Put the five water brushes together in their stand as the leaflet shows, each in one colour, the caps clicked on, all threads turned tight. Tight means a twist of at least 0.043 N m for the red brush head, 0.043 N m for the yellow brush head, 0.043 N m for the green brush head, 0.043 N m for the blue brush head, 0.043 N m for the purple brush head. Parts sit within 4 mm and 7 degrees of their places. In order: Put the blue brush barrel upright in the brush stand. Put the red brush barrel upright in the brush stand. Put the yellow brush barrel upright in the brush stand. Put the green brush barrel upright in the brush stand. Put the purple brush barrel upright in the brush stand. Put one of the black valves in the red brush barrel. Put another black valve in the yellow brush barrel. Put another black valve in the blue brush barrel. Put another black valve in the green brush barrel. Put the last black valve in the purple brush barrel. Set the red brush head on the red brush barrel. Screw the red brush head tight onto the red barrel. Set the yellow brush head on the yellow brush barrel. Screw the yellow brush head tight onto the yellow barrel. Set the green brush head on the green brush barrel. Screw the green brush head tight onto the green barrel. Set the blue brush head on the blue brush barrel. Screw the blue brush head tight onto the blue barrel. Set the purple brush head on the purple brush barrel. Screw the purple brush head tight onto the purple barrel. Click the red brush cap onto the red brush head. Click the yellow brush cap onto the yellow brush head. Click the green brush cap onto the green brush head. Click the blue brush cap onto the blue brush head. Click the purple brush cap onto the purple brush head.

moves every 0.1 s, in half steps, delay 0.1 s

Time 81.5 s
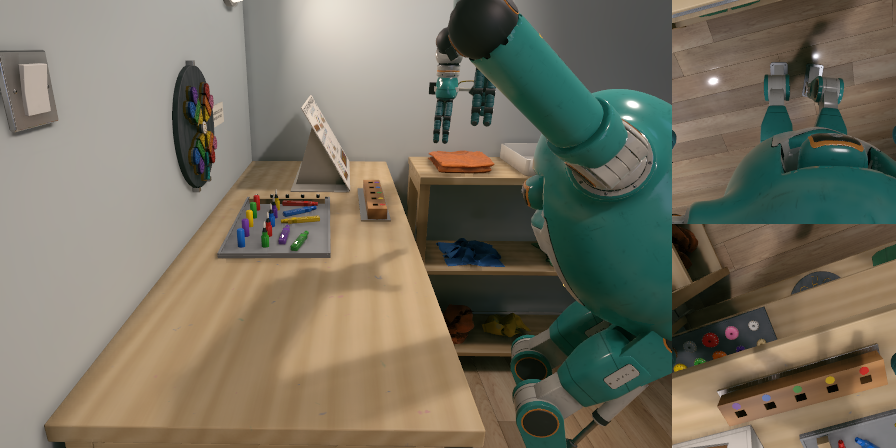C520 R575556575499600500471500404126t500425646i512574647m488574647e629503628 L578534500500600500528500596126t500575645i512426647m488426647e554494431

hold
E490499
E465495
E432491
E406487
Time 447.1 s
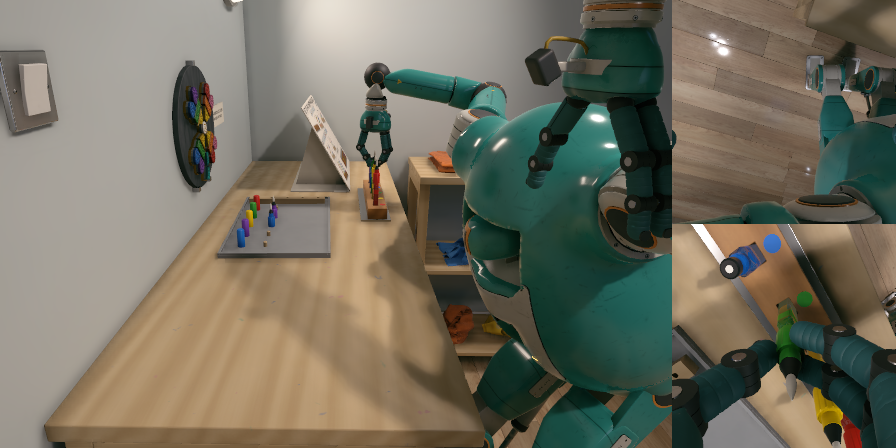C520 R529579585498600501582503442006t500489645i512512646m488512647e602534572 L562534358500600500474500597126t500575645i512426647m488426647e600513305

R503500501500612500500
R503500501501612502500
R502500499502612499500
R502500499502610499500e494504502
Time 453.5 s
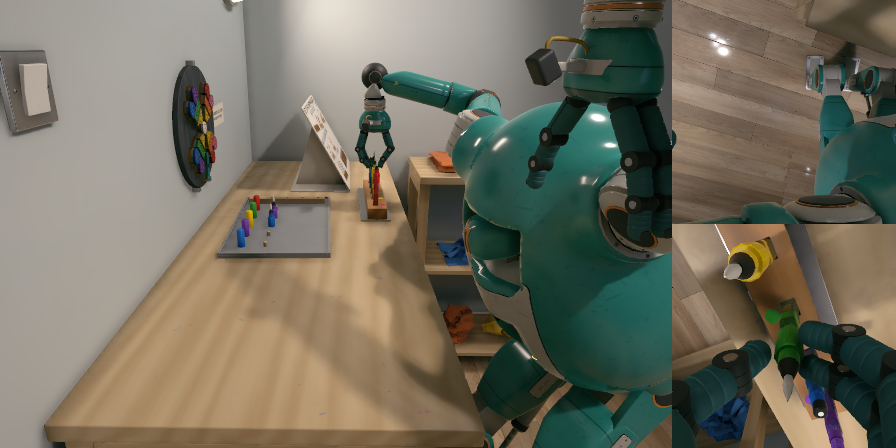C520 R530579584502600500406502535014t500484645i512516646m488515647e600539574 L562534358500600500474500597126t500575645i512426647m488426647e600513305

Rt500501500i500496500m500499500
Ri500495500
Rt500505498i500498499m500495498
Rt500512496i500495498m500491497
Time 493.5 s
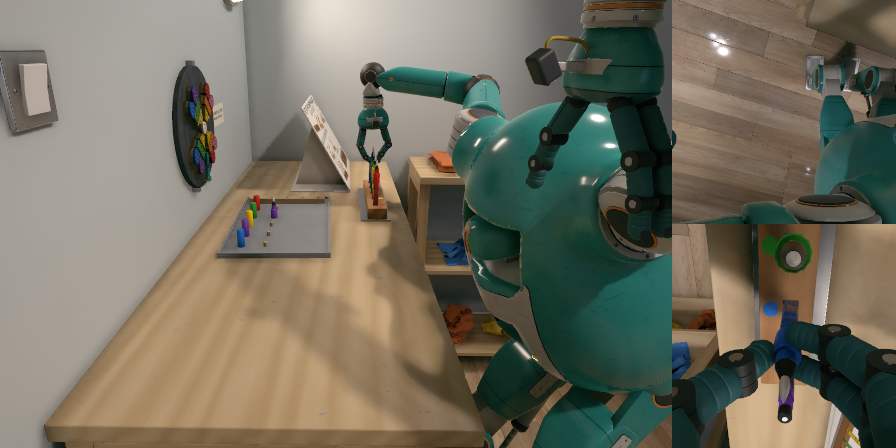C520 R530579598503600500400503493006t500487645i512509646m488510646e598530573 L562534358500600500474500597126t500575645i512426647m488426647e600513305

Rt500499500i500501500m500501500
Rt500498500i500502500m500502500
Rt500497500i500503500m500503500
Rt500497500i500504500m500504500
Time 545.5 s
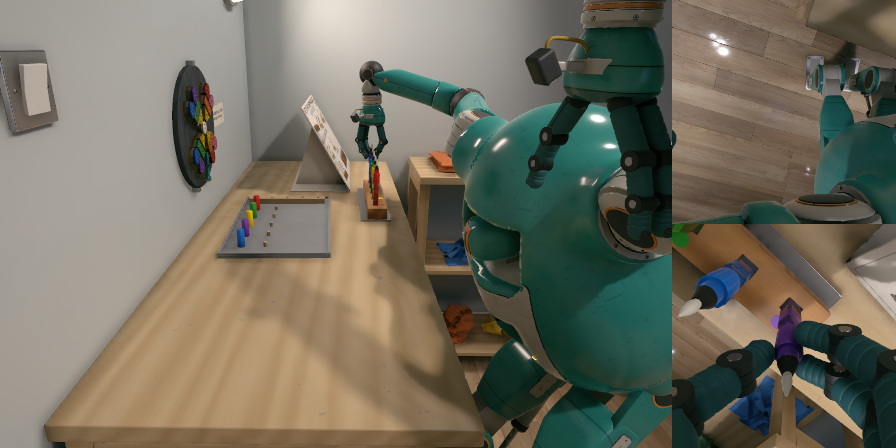C520 R530578612502600498429503571010t500486646i512514646m488513647e590539576 L562534358500600500474500597126t500575645i512426647m488426647e600513305

Rt500505498i500497499m500495498
Rt500512495i500494497m500491496
Rt500514495i500494497m500490497
R500500500500512500500t500512495i500493497m500491497
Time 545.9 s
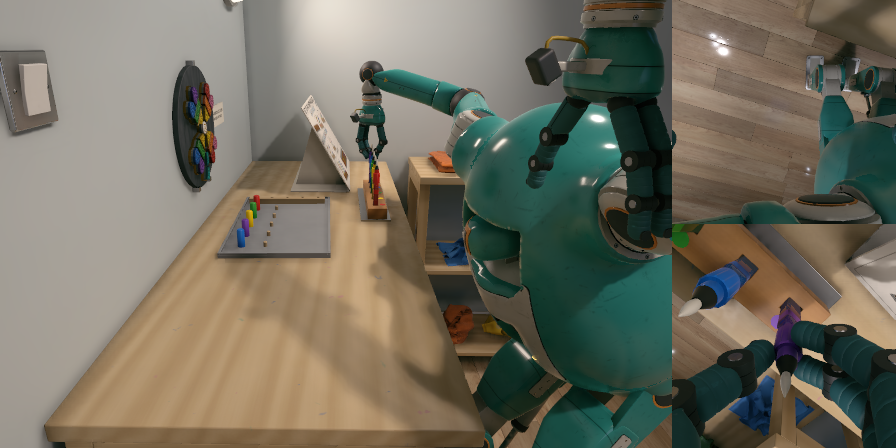C520 R530578612502600498429503571008t500487645i512512647m488512646e590539576 L562534358500600500474500597126t500575645i512426647m488426647e600513305

R500500500500532500500e500508500
R498500501500560500500i500492497
R497500499500590500500
R497500499502606499500
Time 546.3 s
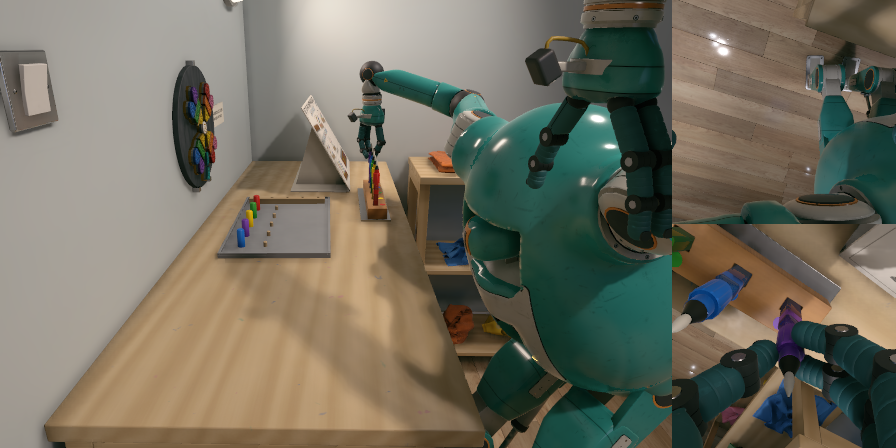C520 R529578612502600498448503586007t500488645i512513646m488512647e590540576 L562534358500600500474500597126t500575645i512426647m488426647e599513305

R498500501502610499500t500512495i500491496m500489496
R498500501503610501500t500513494i500490496m500488496
R498500501503612501500t500515493i500489495m500487495
R498500501500612500500e506506498
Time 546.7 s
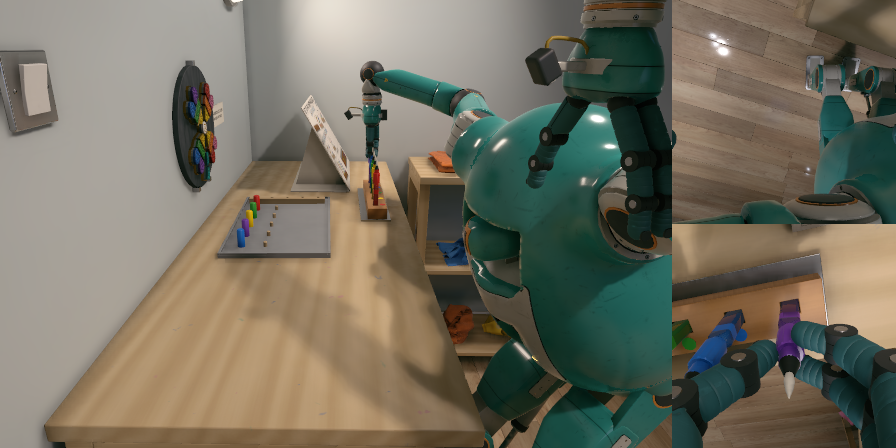C520 R529578612500600497525503597007t500488645i512512646m488512647e591539576 L562534358500600500474500597126t500575645i512426647m488426647e599513305

R499500503500610500500
R499500503502612499500
R499500503502612499500
R501500502503612501500
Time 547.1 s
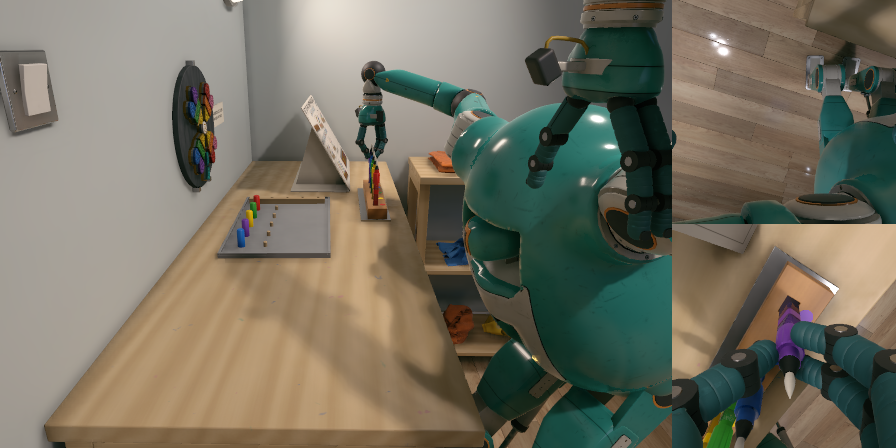C520 R528578612498600498589502546006t500489645i512512646m488511647e591539576 L562534358500600500474500597126t500575645i512426647m488426647e599513305

R501500502503610501500e504502501
R501500502502610499500
R501502502500612500500
R501502502500612500500
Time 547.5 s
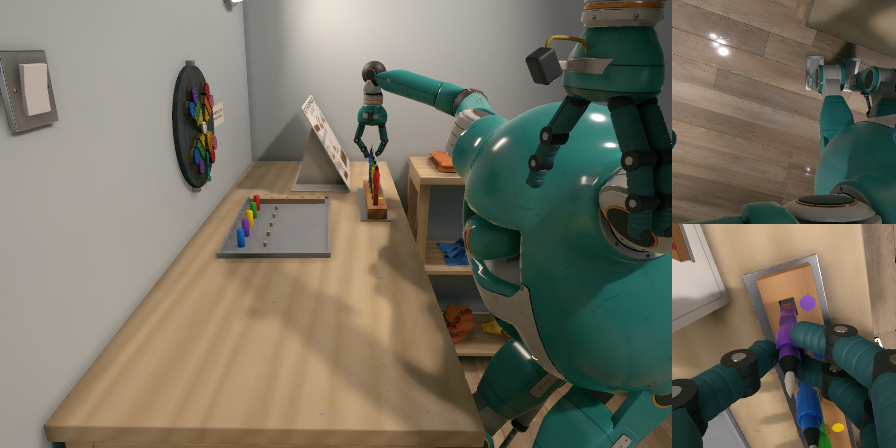C520 R528578613497600501594503467006t500489645i512512646m488511647e592539576 L562534358500600500475500597126t500575645i512426647m488426647e600513305

R503500501503612501500
R503500501502612499500
R503500501500612500500t500510496i500493498m500491497
R502500499500612500500t500511495m500490496e494502502
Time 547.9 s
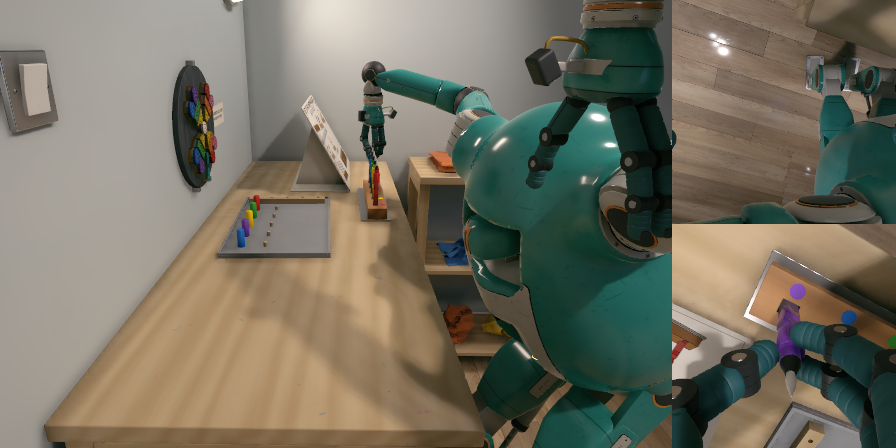C520 R529578613499600503539503408006t500489645i512511646m488512647e593538576 L562534358500600500474500597126t500575645i512426647m488426647e600513305

R502500499502612499500i500496499m500487495
R499500498502592499500t500510495i500499499
R499500498502564499500t500511495m500485494
R498500501501544502500i500502500
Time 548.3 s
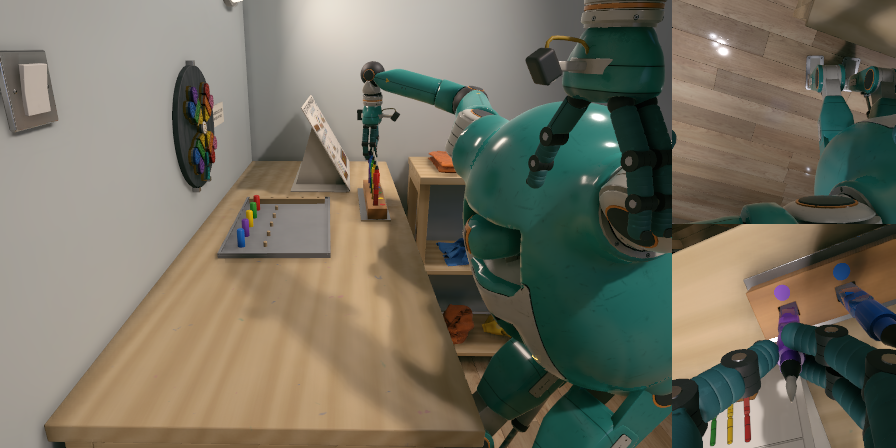C520 R530579613501600502464503407005t500489645i512506644m488515648e592537576 L562534358500600500475500597126t500575645i512426647m488426647e600513305

R500500500500488500500t500511495m500483493
hold
Ri500503501
hold
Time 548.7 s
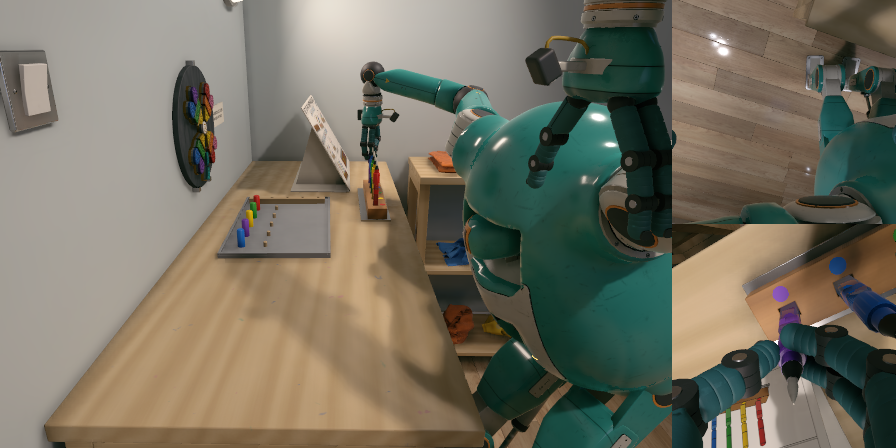C520 R530579613501600503460503409004t500489645i512506644m488515648e592537576 L562534358500600500474500597126t500575645i512426647m488426647e600513305

hold
R500498500500506500500t500512495i500501501m500481492
R500498500500512500500t500513494i500500501m500480491
R500500500500514500500m500479491
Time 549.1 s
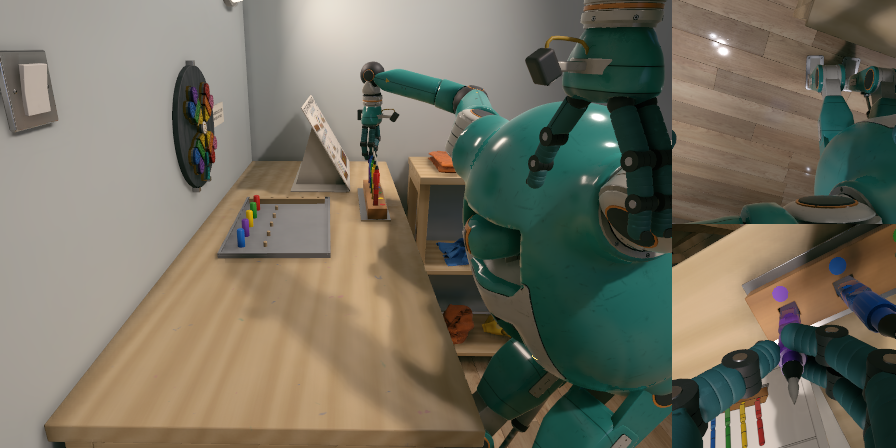C520 R530579613501600503458503409004t500490644i512506644m488515648e592537576 L562534358500600500474500597126t500575645i512426647m488426647e600513305

R500500500500514500500
R500500500500510500500i500502501
hold
hold
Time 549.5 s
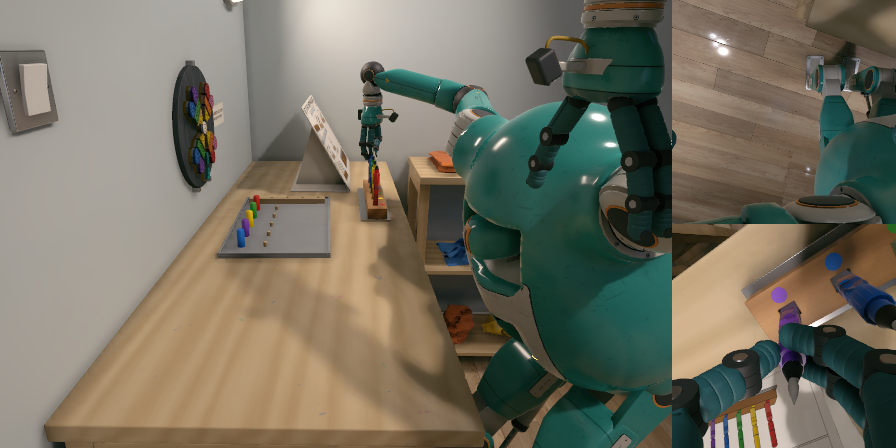C520 R530579613502600502450503413003t500490645i512505644m488515648e592537576 L562534358500600500474500597126t500575645i512426647m488426647e600513305

Rt500510495m500484493
Rt500503499i500501500m500494498
Rt500499500m500501500
Rt500498500i500503500m500502500
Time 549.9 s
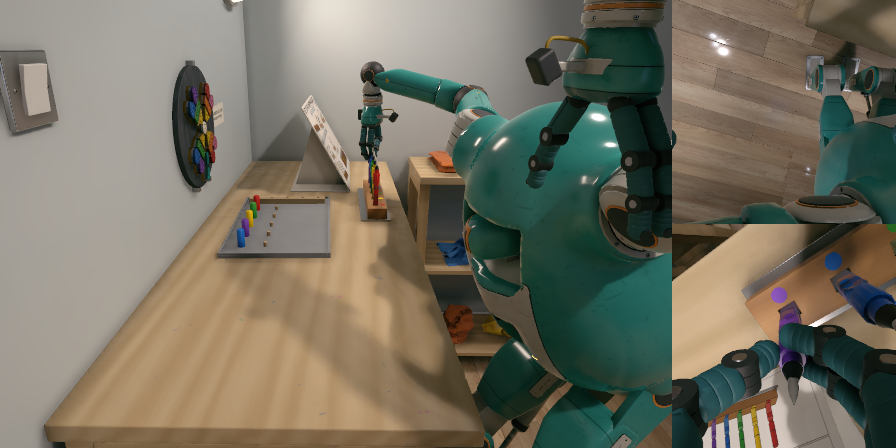C520 R530579613501600502450503413005t500489645i512505644m488516648e592537576 L562534358500600500474500597126t500575645i512426647m488426647e600513305

Rt500497500i500504501m500503500
Rt500496500i500506501m500503500
Rt500493500i500512502m500504499
Rm500501499
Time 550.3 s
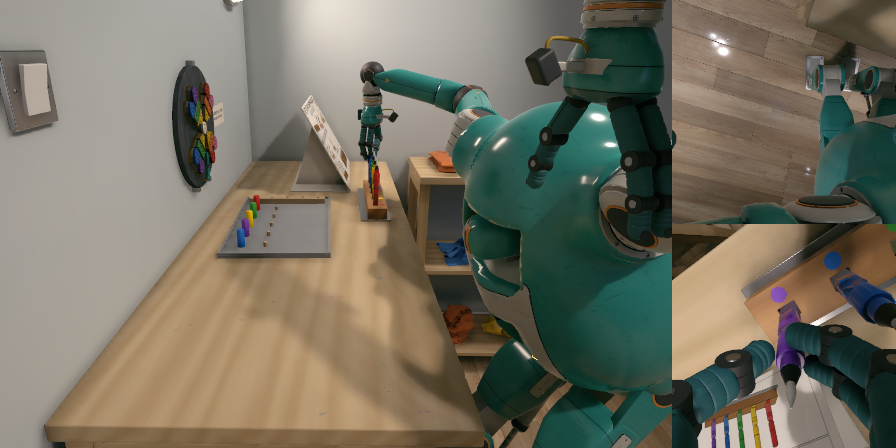C520 R530579613502600502450503413013t500485645i512510645m488520648e592537576 L562534358500600500474500597126t500575645i512426647m488426647e600513305

hold
Rt500498501
R500498500
R500488500
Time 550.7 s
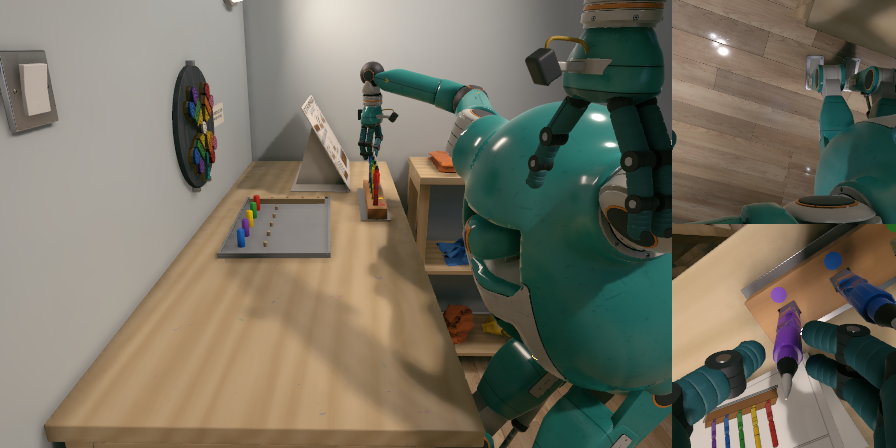C520 R530579613502600502450503413023t500480645i512519646m488521647e592537576 L562534358500600500474500597126t500575645i512426647m488426647e600513305

R499476498
R499460498
R496448499
R480440492500504500500
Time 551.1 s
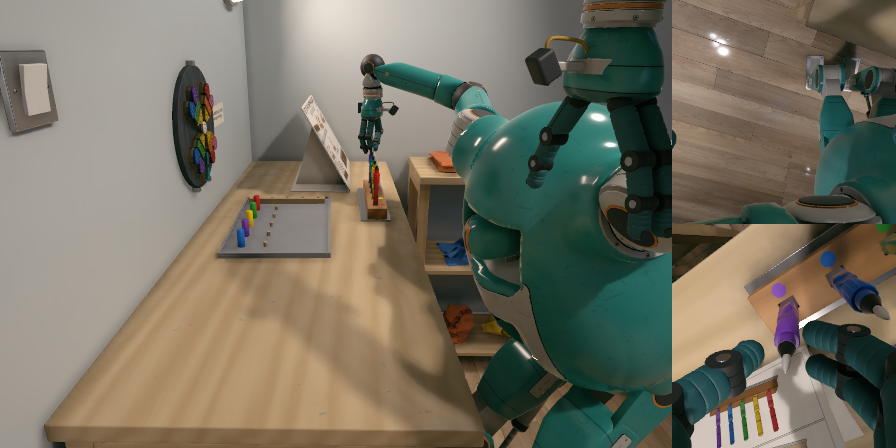C520 R530572613501600502450503414023t500479646i512519646m488521647e591535575 L562534358500600500474500597126t500575645i512426647m488426647e600513305

R463442479498508501500
R438466462498510501500
R418492453498512501500
R410512449498514501500
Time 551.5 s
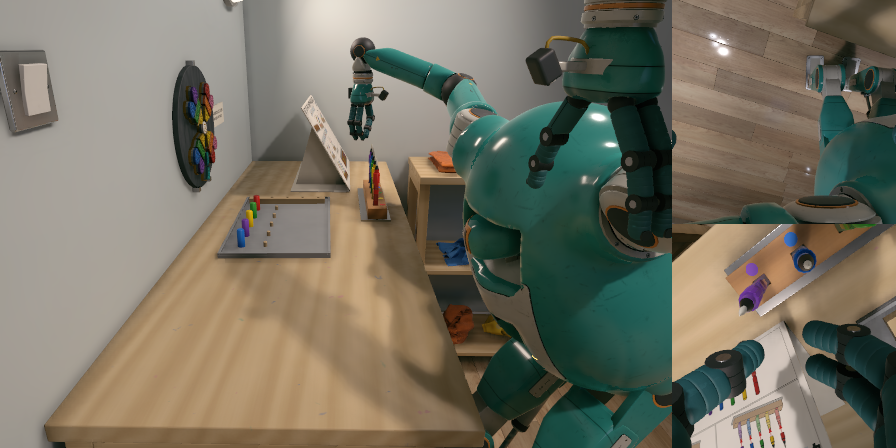C520 R519563607501600501445502417023t500479646i512519646m488521647e584529576 L562534358500600500474500597126t500575645i512426647m488426647e600513305

R410522449498516501500
R410526449499516503500
R412528448499516503500
R412530450499516503500
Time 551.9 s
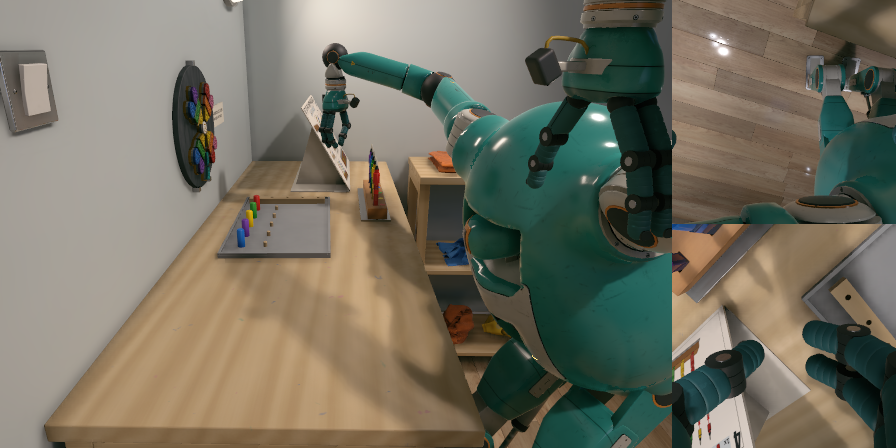C520 R500567596500600500436500424023t500479646i512519646m488521647e570529576 L562534358500600500475500597126t500575645i512426647m488426647e600513305

R412530450499518503500
R412528448499518503500e429504485
R412526448499516503500
R412524450499516503500
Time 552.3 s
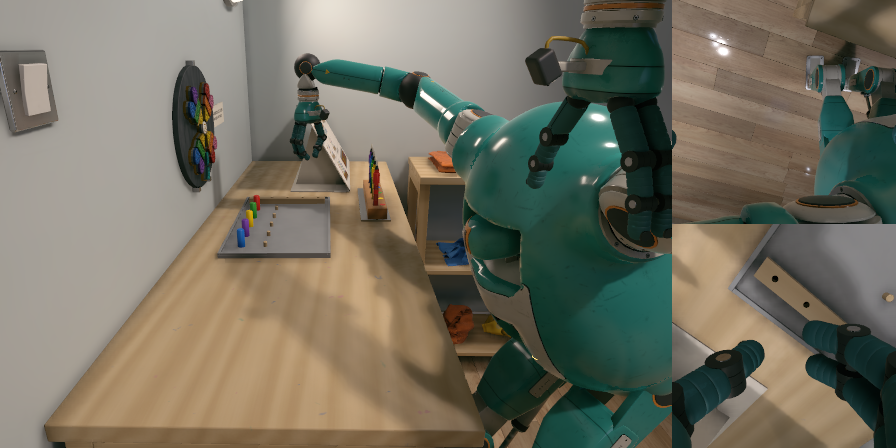C520 R481573585500600499426499433023t500479646i512519646m488521647e555528573 L562534358500600500474500597126t500575645i512426647m488426647e600513305

R412524450499516503500
R412524448499516504500
R412524450499514504500
R418528455499512503500
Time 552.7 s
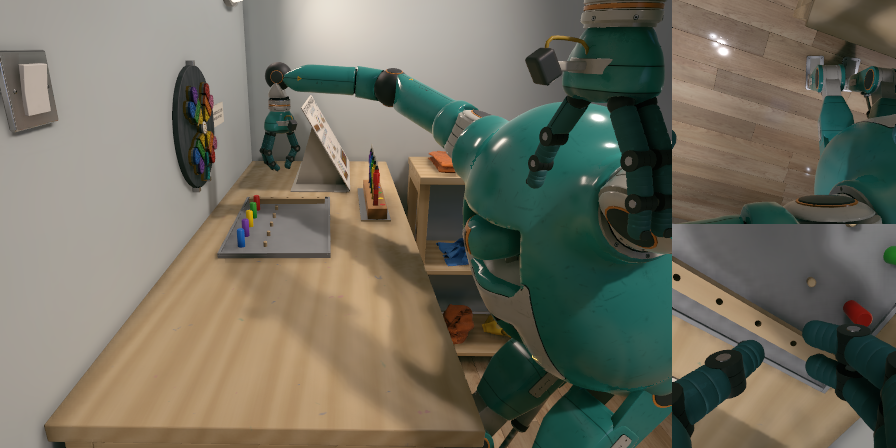C520 R461578574498600498419497442023t500479646i512519646m488521647e538526566 L562534358500600500474500597126t500575645i512426647m488426647e600513305

R428534458499510503500
R450542471499508503500e453498462
R471546485501506502500e472496474
R487538494
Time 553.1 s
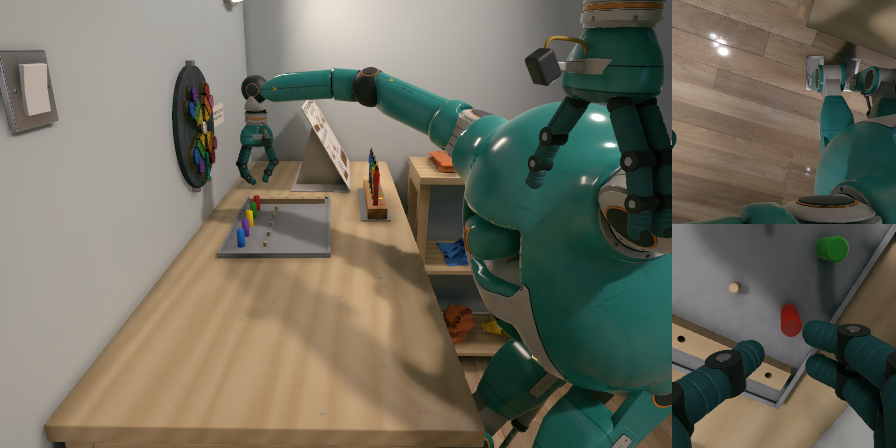C520 R448586567497600497415496448023t500480646i512519646m488521647e524525556 L562534358500600500475500597126t500575645i512426647m488426647e600513305

R497530499
R503518501
hold
hold
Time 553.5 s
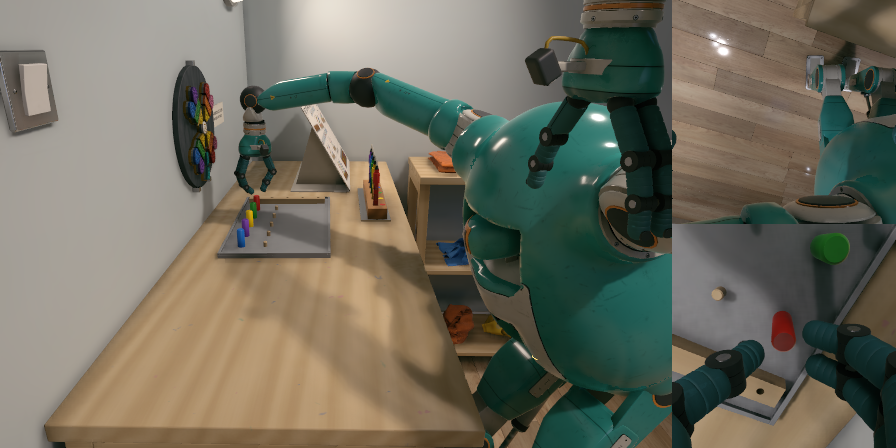C520 R447592566496600498414496449023t500480646i512519646m488521647e522525554 L562534358500600500474500597126t500575645i512426647m488426647e600513305

hold
Rt500497500i500504501m500502500
R501502502
R503506501i500503500
R503510501
R501512502
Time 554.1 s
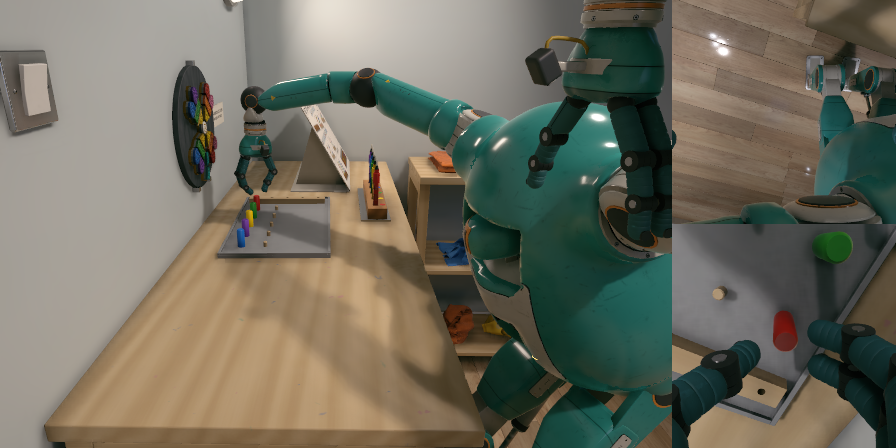C520 R447592566496600498414495448028t500477646i512522647m488522647e522525555 L562534358500600500474500597126t500575645i512426647m488426647e600513305

R500512500
R500512500
R500512500
R500512500
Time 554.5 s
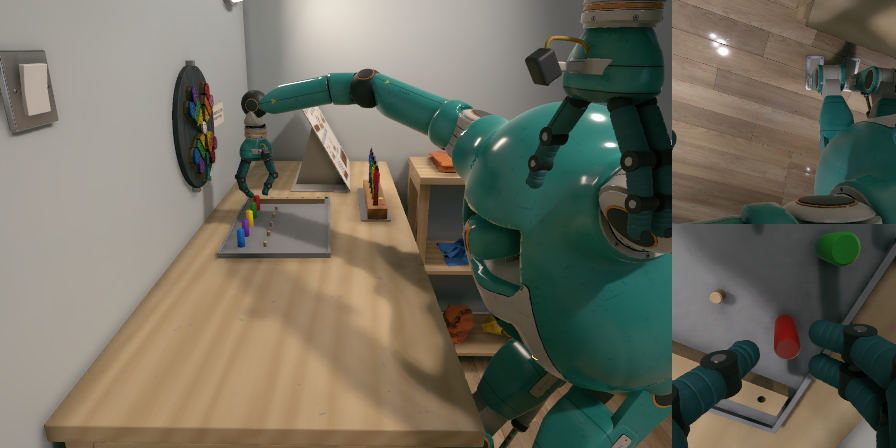C520 R447595566496600498414495448029t500477646i512523646m488522647e522526555 L562534358500600500474500597126t500575645i512426647m488426647e600513305

R500510500
R500510500
R500512500
R500512500
